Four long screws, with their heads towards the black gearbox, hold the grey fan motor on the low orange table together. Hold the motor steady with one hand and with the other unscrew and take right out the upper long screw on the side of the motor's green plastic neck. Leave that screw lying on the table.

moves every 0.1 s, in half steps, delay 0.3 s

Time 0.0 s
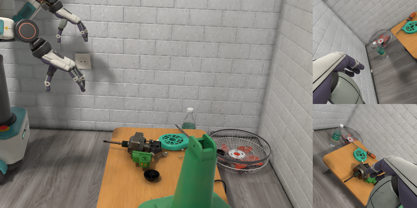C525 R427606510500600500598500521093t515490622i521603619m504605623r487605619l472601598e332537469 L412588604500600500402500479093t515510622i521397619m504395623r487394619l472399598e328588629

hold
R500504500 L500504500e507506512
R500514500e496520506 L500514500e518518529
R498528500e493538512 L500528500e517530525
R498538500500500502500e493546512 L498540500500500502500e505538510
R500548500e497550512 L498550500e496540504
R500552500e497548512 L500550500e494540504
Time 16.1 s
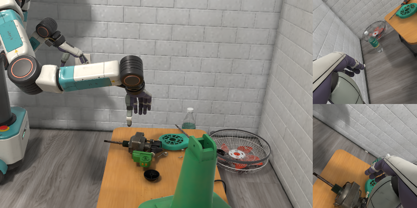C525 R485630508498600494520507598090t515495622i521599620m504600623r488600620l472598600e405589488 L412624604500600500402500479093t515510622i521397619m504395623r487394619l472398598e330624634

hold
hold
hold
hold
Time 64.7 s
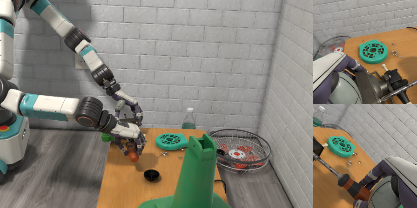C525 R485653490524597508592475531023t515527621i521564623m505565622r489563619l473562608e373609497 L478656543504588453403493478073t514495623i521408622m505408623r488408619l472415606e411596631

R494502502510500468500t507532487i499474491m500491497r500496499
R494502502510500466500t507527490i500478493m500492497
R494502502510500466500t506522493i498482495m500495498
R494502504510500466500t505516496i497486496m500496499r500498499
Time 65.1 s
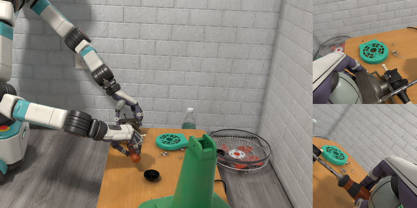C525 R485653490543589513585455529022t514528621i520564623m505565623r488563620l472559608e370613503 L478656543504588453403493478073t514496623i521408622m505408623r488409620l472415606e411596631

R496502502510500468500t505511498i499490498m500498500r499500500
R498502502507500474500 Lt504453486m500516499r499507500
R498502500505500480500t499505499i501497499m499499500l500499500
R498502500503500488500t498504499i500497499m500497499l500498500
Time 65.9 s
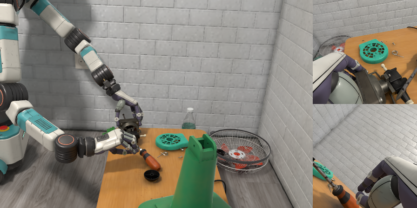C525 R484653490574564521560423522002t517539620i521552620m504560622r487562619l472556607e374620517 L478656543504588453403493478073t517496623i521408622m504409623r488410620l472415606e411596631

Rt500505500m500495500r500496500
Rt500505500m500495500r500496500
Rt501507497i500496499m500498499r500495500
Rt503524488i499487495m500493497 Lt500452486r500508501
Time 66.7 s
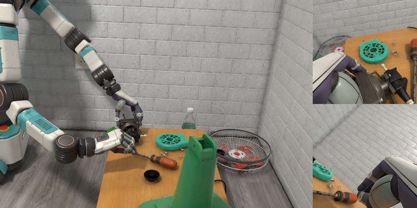C525 R484653490573564522560424522000t515543621i521551620m504552622r487552619l472554607e374620517 L478656543504588453403493478072t517496623i521408622m504409623r488410620l472415606e411596631

R500492506498500506500t501485501i501514503m499516502r500514502l498516501
R501488514497498514500t500472502i501526503m499524501r500524501l500525500
R503484520497498522500t500472502i500522502m501523500r500523499l500518499
R503480524495498524500i500516500l501509499
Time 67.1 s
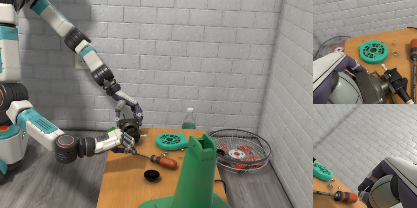C525 R484653490573565522561424522000t514544620i521553621m504552622r487552619l472555607e374620517 L478656543504588453403493478073t517496623i521408622m504409623r488410620l472415606e411596631

R503480524495496524500r500507499l501506499
R503484520497498518500t500498500i500503500m500502500
R501490512497500512500l501504499
R500496506t501501500 Lt498453486r500507500
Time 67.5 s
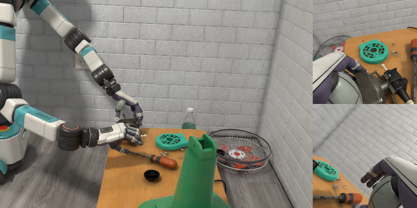C525 R484650494563575520571434526046t514516622i521577624m504578623r487578620l471577607e369619513 L478656543504588453403493478073t516496623i521408622m504409623r488410620l472415606e411596631

hold
hold
R506500500498496502500
R512500501494492506500
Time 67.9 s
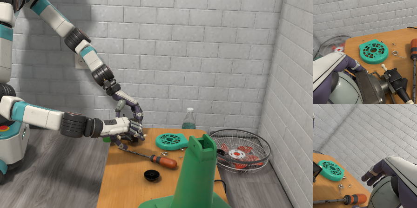C525 R484648497554582519577442528051t514514622i521580623m504580623r487580620l473582606e367616508 L478656543504588453403493478073t516496623i521408622m504409623r488410620l472415606e411596631

R522502499488486507500
R530508500483482511500
R536510498479480513500
R538508498479478515500
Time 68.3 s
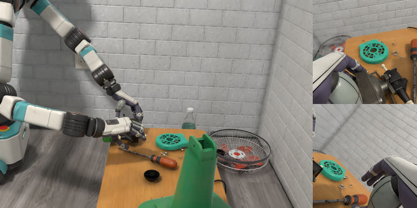C525 R486649497552583519577445531050t515515622i521580624m504580623r487580620l473582606e368615507 L478656543504588453403492478073t516496623i521408622m504409623r488410620l472415606e411596631

R538508500479478515500
R538508500477478515500
R538510498477478515500
R538508498477478515500
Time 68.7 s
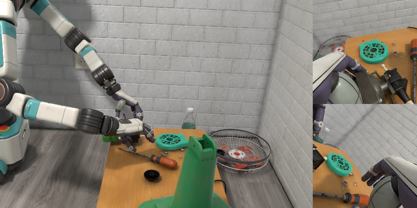C525 R494651497540591512575460553050t515515622i521580624m504580623r487580620l473582606e384608499 L478656543504588453403492478073t515496623i521408622m504409623r488410620l472415606e411596631

R538508500477476513500
R538510500479476513500
R536510500479480515500
R532506500481482513500
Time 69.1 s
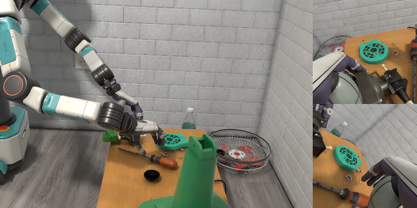C525 R501654496529596503569477568050t515515622i521580624m504580623r487580620l473582606e396603497 L478656543504588453403492478073t515496623i521408622m504409623r488410620l472415606e411596631

R524504501485486509500
R514502503492490506500
R506500500496496502500
hold
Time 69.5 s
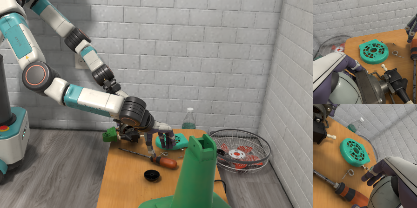C525 R510656496519598491557496582050t515515622i521580624m504580623r487580620l473582606e415593501 L478656543504588453403492478073t515496623i521408622m504409623r488410620l472415606e411596631

hold
R500504500
R500510500
R500520502
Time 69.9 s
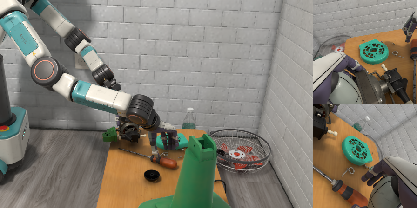C525 R511657496518598489555500584050t515515622i521580624m504580623r487580620l473582606e417592502 L478656543504588453403492478073t515496623i521408622m504409623r488410620l472415606e411596631

R500528500
R500532500
R500530502
R500526500
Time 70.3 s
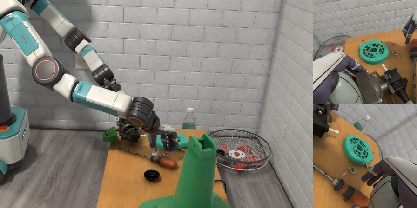C525 R511659496518598489555500584050t515515622i521580624m504580623r487580620l473582606e418592503 L478656543504588453403492478073t515496623i521408622m504409623r488410620l472415606e411596631

R500518500
R500510500
R500504500 Lt500453486i499531499m501516499r499508501
R498502500
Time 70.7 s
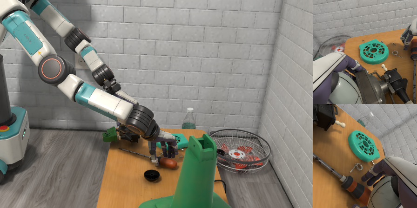C525 R511666496518598489555500584050t515515622i521580624m504580623r487580620l473582606e422591506 L478656543504588453403492478073t515496623i521408622m504409623r488410620l472415606e411596631

hold
hold
Rt500502500i500504500m500498500r500498500l500498500 Lr500507500
Rt500505500i500501500m500494500r500495500l500495501
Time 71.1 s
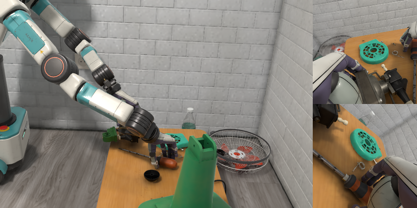C525 R511668496518598489555500584050t515515622i521580624m504580623r487580620l473582606e424590507 L478656543504588453403492478072t515496623i521408622m504408623r488410620l472415606e411596631

Ri500501500l500497501
Ri500500499m500494500r500495500l500499500
Rm500494500r500495500l500497500
Ri500499500m500494500r500495500l500495501
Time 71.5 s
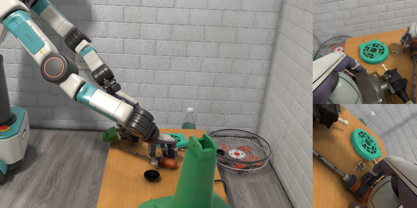C525 R511668496518598489555500584048t515517622i521583624m504578623r487578620l473580607e424590507 L478656543504588453403493478072t515496623i521408622m504408623r488409620l472415606e411596631

Rt500504500i500496500m500494500r500494500l500495501
Rt500504500i500494500m500494500r500494500l500493500
Rt500505500i500497500m500494500r500494500l500495500
Rt500500499i500496500m500499500r500494500l500496500
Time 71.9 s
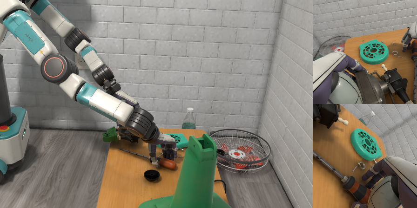C525 R511668496518598489555500584041t515520622i521582623m504570623r487572620l472576607e424590507 L478656543504588453403493478072t515496623i521408622m504408623r488409620l472415606e411596631

Ri500495500m500500499r500494500l500495500
Ri500494500r500499500l500495500
Ri500494500l500495500
Rt499501500i500495500l500495500
